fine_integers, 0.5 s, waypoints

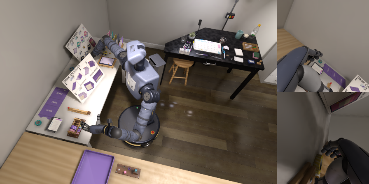R 56 -802 797, -79 2 -61, -9 -99 9, 68, tips 15 5 125, 21 88 125, 4 89 125, -13 89 122, -28 91 109. L 532 187 1184, 2 -95 -31, -100 -1 -4, 96, tips 15 12 123, 21 -106 124, 4 -106 125, -13 -107 122, -28 -104 102. Base. Camera 547 785 2264, -31 -49 -81, -87 49 4
5632,-80209,79708,27777,-1888,-13729,6829,1497,502,12456,2093,8785,12531,399,8879,12540,-1252,8903,12179,-2764,9065,10865,53155,18726,118382,14367,-14545,10836,9600,1503,1197,12309,2111,-10564,12424,397,-10617,12530,-1256,-10691,12154,-2815,-10436,10223,0,0,0

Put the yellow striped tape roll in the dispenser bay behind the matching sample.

5620,-80105,79582,27890,-1892,-13587,5776,1487,1205,12456,2093,7985,12531,399,8079,12540,-1252,8103,12179,-2764,8215,10965,53091,18779,118415,14357,-14549,10846,9600,1501,1195,12310,2112,-10563,12425,397,-10616,12531,-1257,-10691,12154,-2815,-10436,10223,-1,2,1
